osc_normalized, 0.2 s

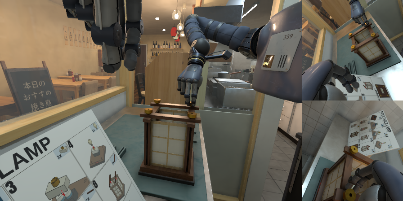R 357 -44 239, 0 0 -100, 45 89 0, 18, tips 15 29 124, 24 62 125, 7 63 125, -10 40 63, -21 39 57. L 521 369 384, 0 0 -100, 0 100 0, 20, tips 15 -29 124, 24 -65 125, 6 -64 125, -10 -40 66, -21 -39 60. Base. Camera 482 520 380, 4 -97 -24, -100 -5 2

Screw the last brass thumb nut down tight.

[0.001, 0.002, -0.003, 0.000, 0.000, -0.233, 0.95, 0.000, 0.000, 0.000, 0.000, 0.000, 0.000, -0.005, -0.008, -0.003, 0.000, 0.000, -0.011, 0.003, 0.007, -0.009, 0.000, 0.000, 0.000, 0.000, 0.000, 0.000, 0.57, 0.000, 0.000, 0.000, 0.000, 0.000, 0.000, 0.000, 0.000, 0.000, 0.000, 0.000, 0.000, 0.000, 0.000, 0.000, 0.000, 0.000, 0.000]
